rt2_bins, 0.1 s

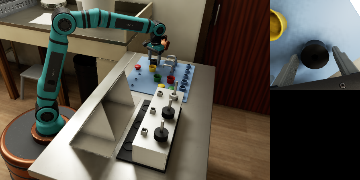R 648 438 36, -1 0 -100, -87 49 0, 68. Base. Camera 913 -887 748, -23 78 -58, 95 31 3

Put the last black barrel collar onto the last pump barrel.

0 128 128 128 128 128 128 97 128 128 128
